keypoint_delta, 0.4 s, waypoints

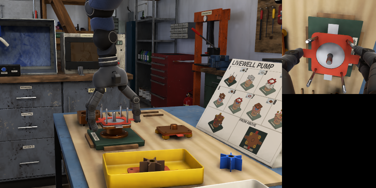R -81 256 1032, 11 99 -1, -94 10 -33, 123, tips 0 -73 177, 15 70 179, -15 74 178. Base. Camera 331, 0 16 99, 100 -1 0

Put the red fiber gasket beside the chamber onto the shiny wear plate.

R500500500511499504489501496t500493500i500508500m500507500 B500500500
